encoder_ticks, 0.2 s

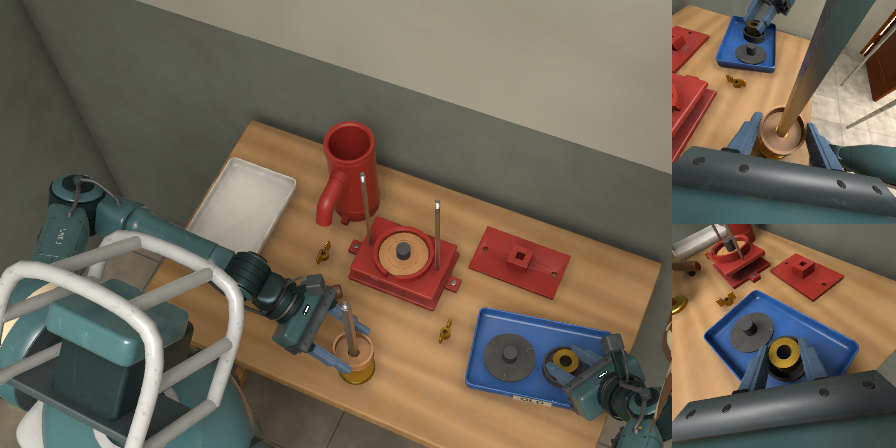R joints 52 60 -68 67 -47 59 -89, 532 -326 40, 27 73 -62, 94 -35 0, 40. L joints 58 40 -87 122 -125 35 6, 350 -43 82, 15 -78 -60, -98 -19 1, 59. Torso joints 248. Base. Camera -92 -484 1532, 36 35 -86, 58 -81 -9
2639,2730,1276,2813,1510,2718,1041,40,2702,2505,1053,3439,625,2444,2112,59,248,0,0,2048

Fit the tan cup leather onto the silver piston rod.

2640,2730,1276,2814,1509,2718,1042,30,2674,2498,1027,3400,598,2401,2095,53,248,0,0,2048
